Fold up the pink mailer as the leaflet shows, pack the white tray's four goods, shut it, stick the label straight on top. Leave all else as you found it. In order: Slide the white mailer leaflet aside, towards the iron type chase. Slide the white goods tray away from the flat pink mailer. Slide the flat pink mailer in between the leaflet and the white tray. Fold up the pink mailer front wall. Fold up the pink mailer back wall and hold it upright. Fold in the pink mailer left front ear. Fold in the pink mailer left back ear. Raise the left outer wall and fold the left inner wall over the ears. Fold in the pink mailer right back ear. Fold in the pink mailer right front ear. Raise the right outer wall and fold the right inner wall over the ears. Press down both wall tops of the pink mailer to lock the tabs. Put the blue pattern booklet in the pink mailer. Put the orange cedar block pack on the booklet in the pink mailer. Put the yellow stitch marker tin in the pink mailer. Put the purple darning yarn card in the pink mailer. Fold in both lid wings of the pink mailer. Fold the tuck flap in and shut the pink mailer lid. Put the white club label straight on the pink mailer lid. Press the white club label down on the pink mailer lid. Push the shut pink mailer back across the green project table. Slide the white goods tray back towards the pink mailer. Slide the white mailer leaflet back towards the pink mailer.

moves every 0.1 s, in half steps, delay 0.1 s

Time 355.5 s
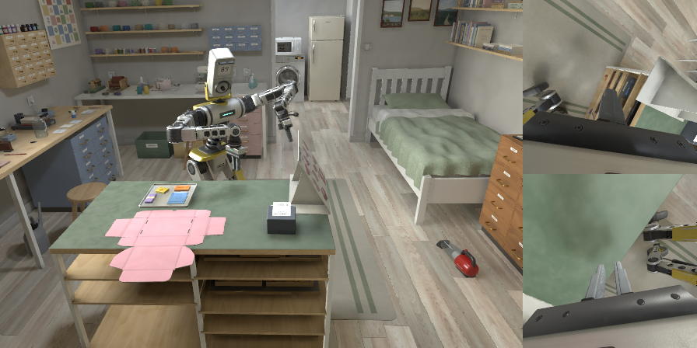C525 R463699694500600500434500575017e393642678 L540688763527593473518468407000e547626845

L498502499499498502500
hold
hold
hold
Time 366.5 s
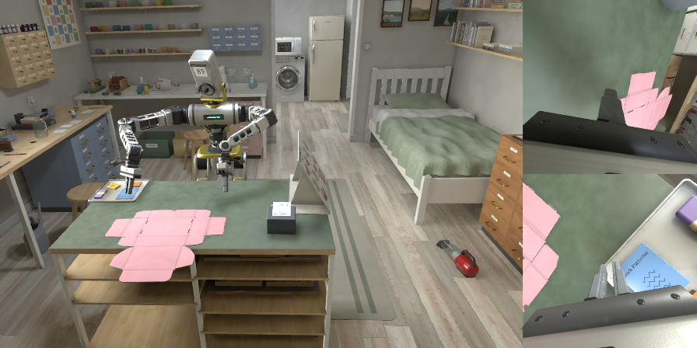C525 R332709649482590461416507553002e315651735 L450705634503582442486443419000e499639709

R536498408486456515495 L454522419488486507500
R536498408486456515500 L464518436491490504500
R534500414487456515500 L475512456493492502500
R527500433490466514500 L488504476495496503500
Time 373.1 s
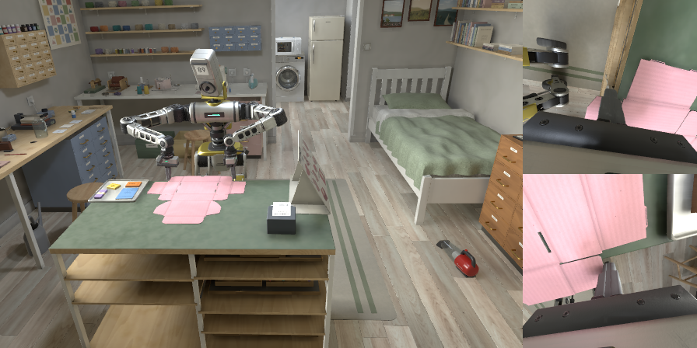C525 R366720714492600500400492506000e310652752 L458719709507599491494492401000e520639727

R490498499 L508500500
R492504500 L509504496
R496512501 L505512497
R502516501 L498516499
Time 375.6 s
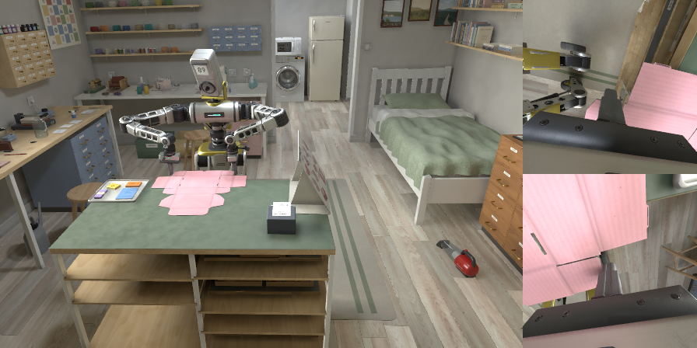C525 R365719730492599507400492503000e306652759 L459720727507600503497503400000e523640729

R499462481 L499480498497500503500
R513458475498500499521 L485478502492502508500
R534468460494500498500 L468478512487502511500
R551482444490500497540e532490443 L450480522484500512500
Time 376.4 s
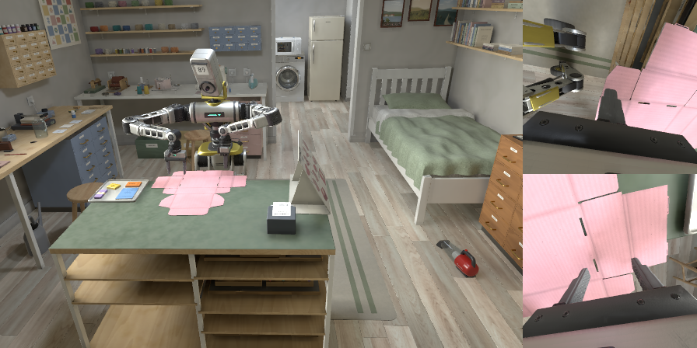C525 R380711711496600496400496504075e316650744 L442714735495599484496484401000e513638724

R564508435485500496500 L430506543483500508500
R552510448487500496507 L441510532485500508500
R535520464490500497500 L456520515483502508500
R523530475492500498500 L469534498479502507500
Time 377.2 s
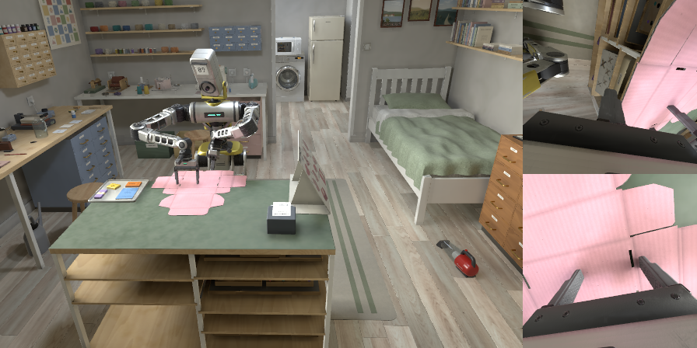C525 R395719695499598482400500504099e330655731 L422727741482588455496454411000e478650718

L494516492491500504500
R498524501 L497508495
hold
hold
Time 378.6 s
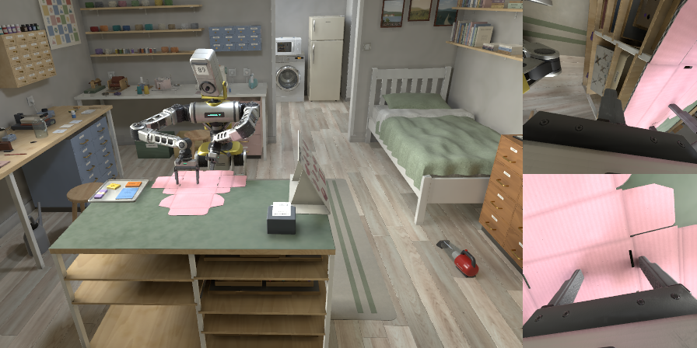C525 R395719695499598482400500504099e330655731 L421729740481585452497450413000e476652718

L497488487
L496478491502502501500
L499470498501502502500
L501462498503502503500
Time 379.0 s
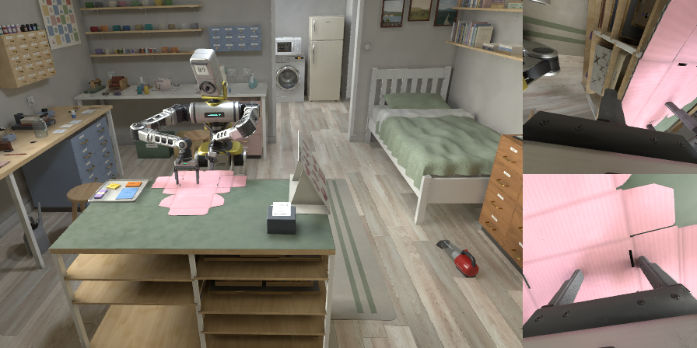C525 R395719695499598482400500504099e330655731 L420725738480586452497451413000e478649718

L499458496507502504500
L499458489511504507500
L499460481514504508500
L498462470520504510500
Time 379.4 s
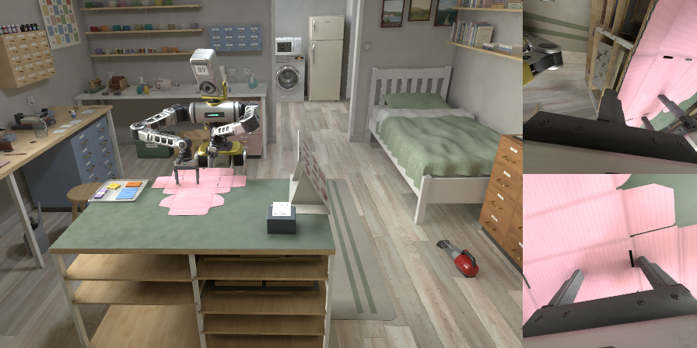C525 R395719695499598482400500504099e330655731 L420717738476588458497456410000e488642718

L497464460523506513500
L497470451522506518500e590478519
L496480447522506525500
R499524504 L498490446522506527500
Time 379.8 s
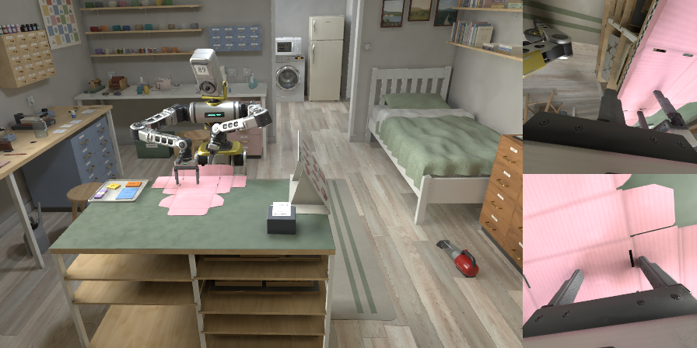C525 R395719695499598481400500505099e330655731 L420709731464590475496472404000e507638722

L500496448522504527500
L500500448520502524500
L500504448521502522500
L501516442519500515500
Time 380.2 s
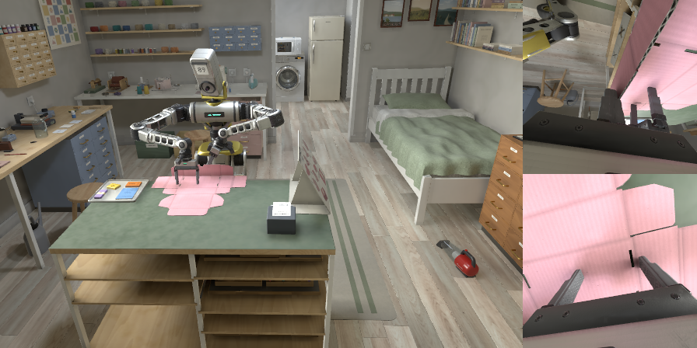C525 R395719695499598482400500505099e330655731 L419707722446584491496487401000e519642726

L499526442517500505500
L501530452515500500500
L501528465509498498500
hold
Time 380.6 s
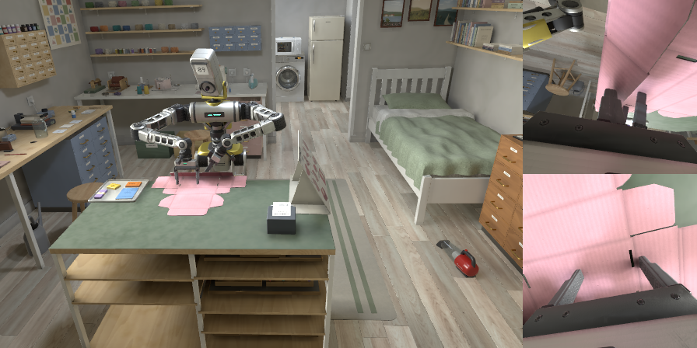C525 R395719695499598481400500505099e330655731 L419711713442582503495500400000e518647726

L501516482
hold
L502514484
hold
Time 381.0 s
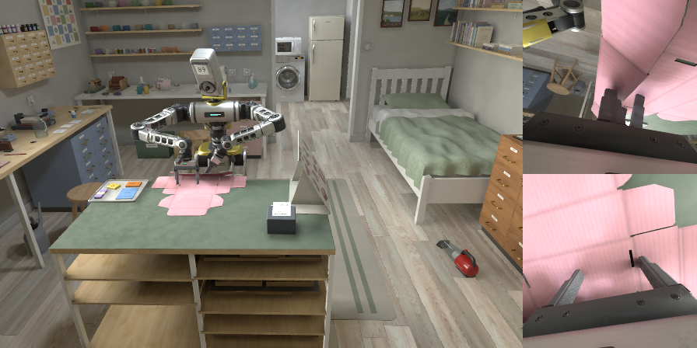C525 R395719695499598481400500505099e330655731 L419711712442582503496501400000e518647726

L503514488
L504508495497498497500
L503498505494498498500
L503488518492498498500
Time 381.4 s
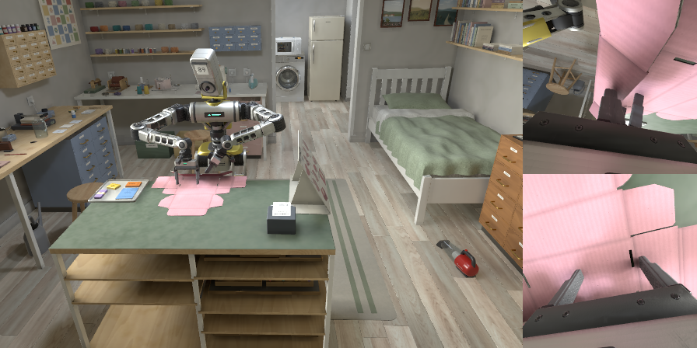C525 R395719695499598481400500505099e330655731 L419711712442582501496499400000e519646726

L505478528490500497500e505464505
Re500504500 L506466522497500497500
L509456507505498497500
L507460498509498496500
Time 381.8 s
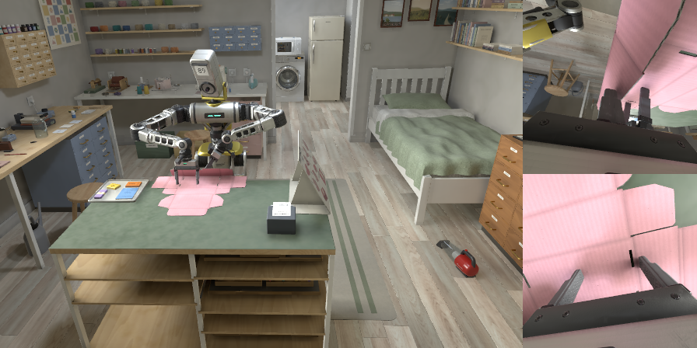C525 R395719695499598482400500505099e330655731 L420704717443582498497495400000e520639727

L505476497
L503486497504502499500
hold
hold
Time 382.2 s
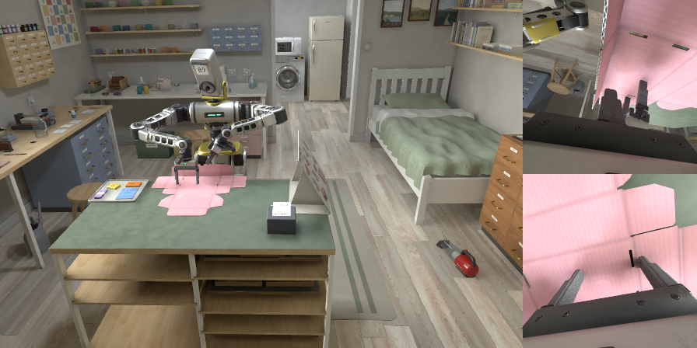C525 R395719695499598482400500505099e330655731 L421699717444583502496500400000e521637728

hold
hold
hold
L498502499
hold
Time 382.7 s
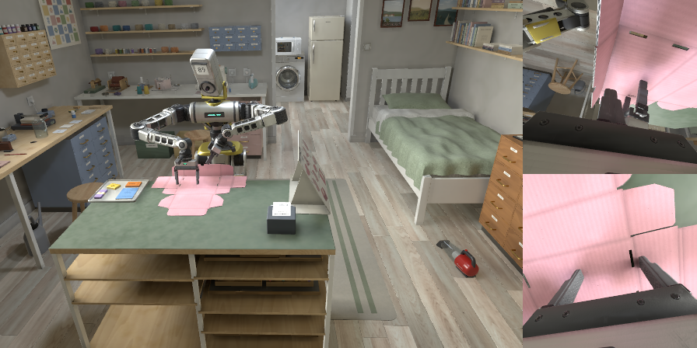C525 R395719695499598482400500505099e330655731 L421699717444583502496500400000e521638728

L499502498
hold
hold
R498504506 L501502498
R493484504504498501500
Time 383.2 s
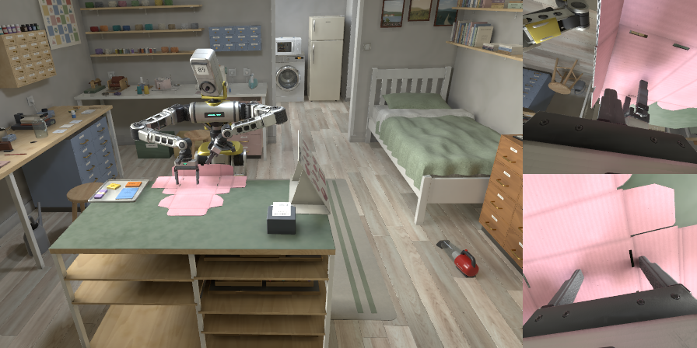C525 R395719695499598482400500505100e330654731 L421699717444583502496500400000e521638728

R463462500509504496500
R430448497514512494500
R410458496519518491500
R404472494519518491500
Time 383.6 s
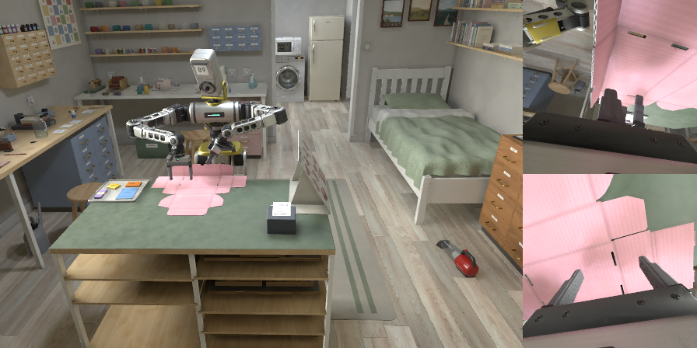C525 R383710695502600492401503513100e321651738 L421699717444583502496500400000e521638728

R406478495522520489500
R416478496524524488496
R440482498526524489500
R467486499526524489497
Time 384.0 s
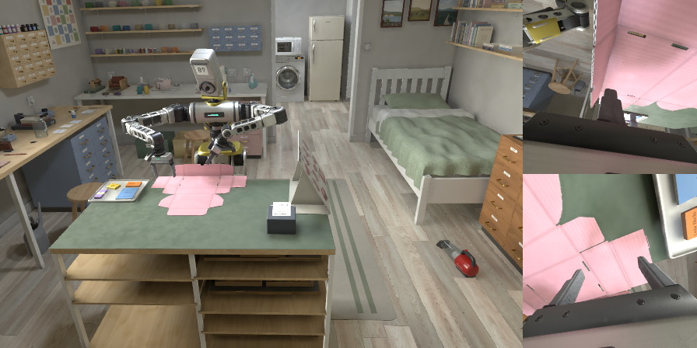C525 R365705694512599508405509530096e314650746 L421699717444583502496500400000e521638728

R485490500526524489500
R496492499526526489496
R502492499526526489500
R502492499526524489497
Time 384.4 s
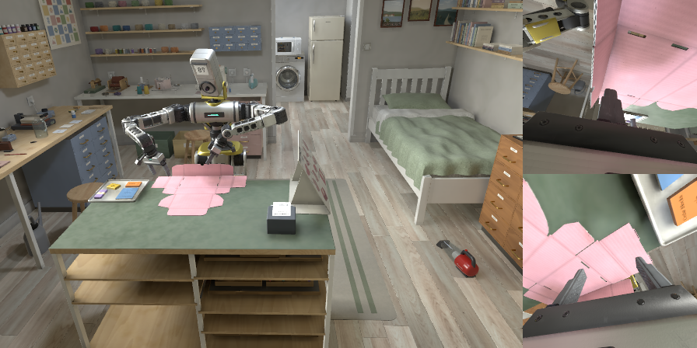C525 R363703694524594524414509550089e316650744 L421699717444583502496500400000e521638728

R500492500526524489500
R500490500524524488496
R502490499524526488500
R502490499527526487497
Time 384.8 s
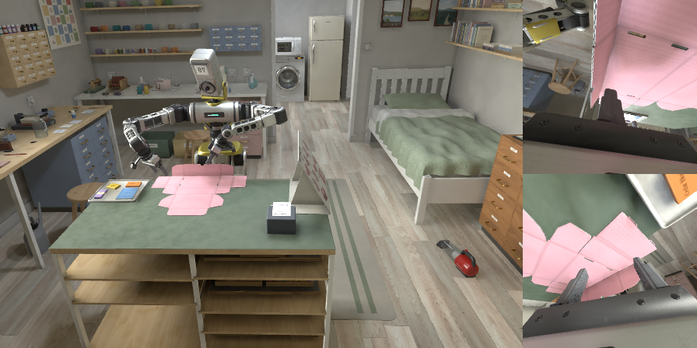C525 R364701693538585536425505566082e318652742 L421699717444583502496500400000e521638728

R501490496527524487500
R501488496524524488496 L500502500501500498500
R501488496526524489500 L500508500500500492500
R501490496527524487497 L502514501500500484500
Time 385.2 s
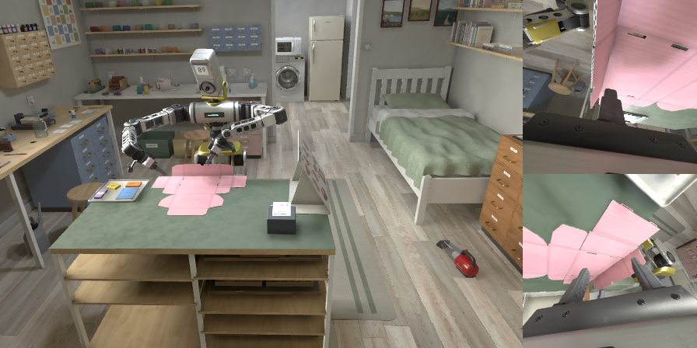C525 R364698693553573543439497579075e320654740 L421700717446584502496500400000e520637727

R501490496525526486500e504506495 L503522497499500475500
R501488496524526488496e500504500 L505526497497500466500
R500488494526524489500e505504497 L504528499498502462500
R502488494526524489497e505512497 L506530500499502460500
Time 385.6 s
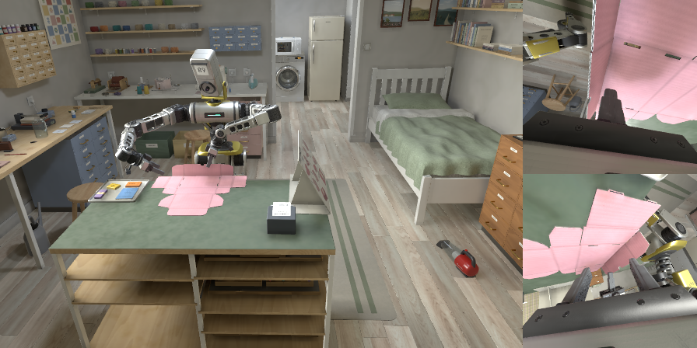C525 R364696692568559544455486588068e321655739 L422705717467595501496500400000e508632723

R502488494526524489500e501514502 L507530498498500462500
R500488494525524486496e499512504 L507530498498500462500
R500488492525526486500 L504536499498502468500
R500486492526526489497 L504540499499502475500
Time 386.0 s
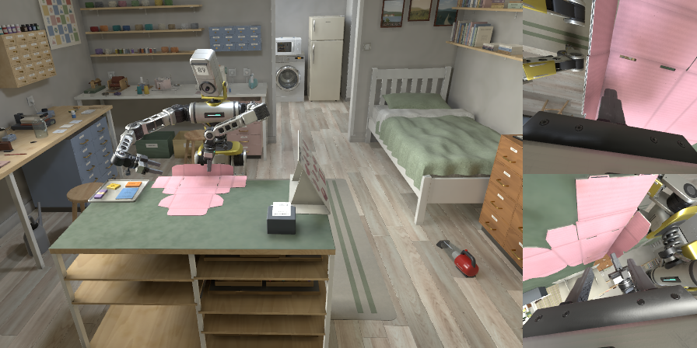C525 R364693690581543540470473591061e320658739 L423712716494600500495500400000e493630720

R500486492526524489500 L504540499
R498488491525524486496 L502536501501500496500
R500488492525526486500 L500526500
R500488492526526489497 L498518499
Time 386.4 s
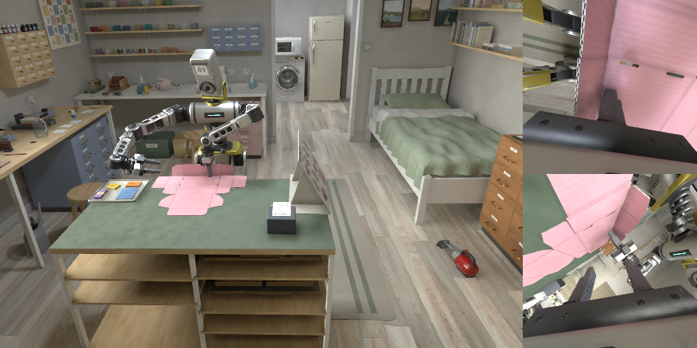C525 R364690688591528530484457589054e319661742 L423720716500600501495501400000e488634719

R498488491526524489500 L499514498
R497488489525524486496 L499514498
R497488489525524486500 L499514496
R497488489527526487496 L499514496
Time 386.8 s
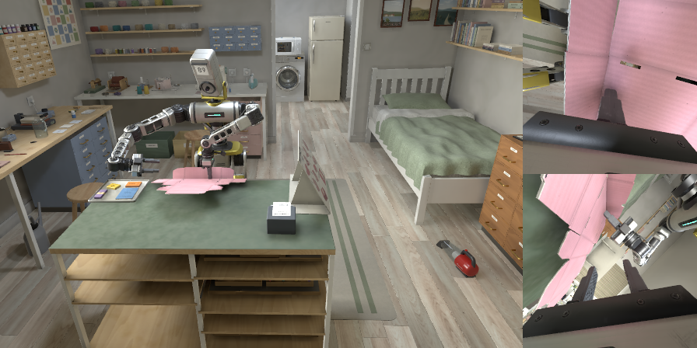C525 R364687686598514517494442581047e315663747 L423722716500600500495501400000e488635719

R497490489526526489500 L500514494
R497492489524524488497 L500514492
R497508489524524488500 L500512494
R497526489522522489500 L499508496
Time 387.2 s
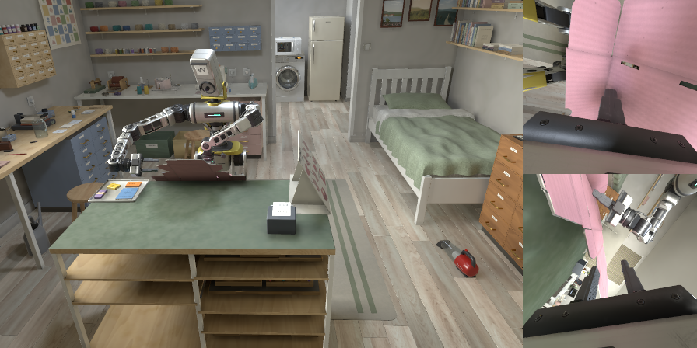C525 R363686684600503500503427569040e311664753 L423725714500600500495500400000e487637718

R498538493514512494500
R499538498505504497500
R500528500
R502514501
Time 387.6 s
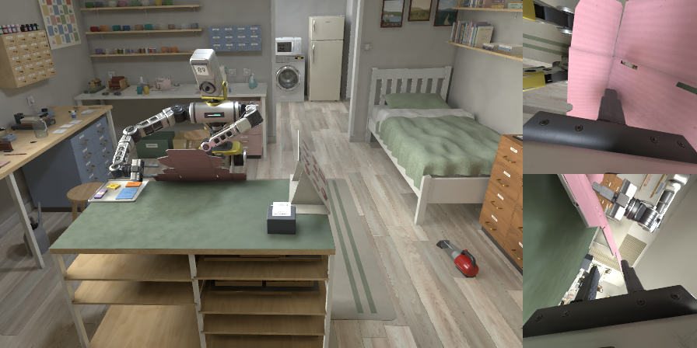C525 R363694683600500494504423564040e312667753 L423725714500600500495500400000e487638718

hold
hold
R498500499
hold
R500498500498500499497
